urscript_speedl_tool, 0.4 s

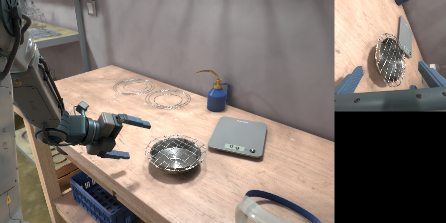R -92 427 652, 78 47 42, 53 -85 -3, 110. Camera 527, 0 46 89, 100 1 0

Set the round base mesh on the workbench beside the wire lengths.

speedl(in_tool([-0.054, -0.019, -0.010, -0.56, -0.27, -0.35]), a=5)
rq_move(0)
